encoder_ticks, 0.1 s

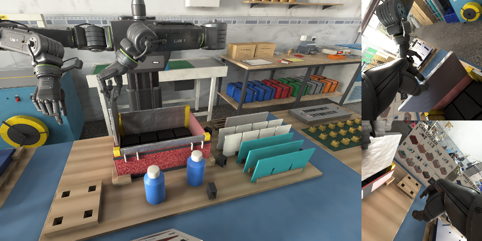R joints 112 75 -112 123 65 -63 55, 494 -296 207, 0 0 -100, 100 -1 0, 21, tips 12 16 104, 13 63 105, 5 37 62, -8 34 55, -18 33 50. L joints 97 10 -90 84 109 -51 -30, 486 -149 250, 12 -10 -99, 12 99 -9, 0, tips 15 -30 104, 14 -45 106, 5 -38 53, -9 -36 48, -18 -34 44. Torso joints 730. Base. Camera 1034 -86 482, -82 25 -52, 28 96 1
3323,2896,777,3444,2786,1332,2677,21,12,16,104,13,63,105,5,37,62,-8,34,55,-18,33,50,3150,2163,1021,2998,3287,1472,1708,0,15,-30,104,14,-45,106,5,-38,53,-9,-36,48,-18,-34,44,730,0,0,2048

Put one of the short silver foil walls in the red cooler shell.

3323,2896,777,3443,2786,1332,2677,21,12,16,104,13,63,105,5,37,61,-8,34,55,-17,33,49,3120,2154,1027,2962,3306,1461,1677,0,16,-42,100,16,-32,101,5,-38,52,-9,-36,47,-17,-34,44,730,0,0,2048
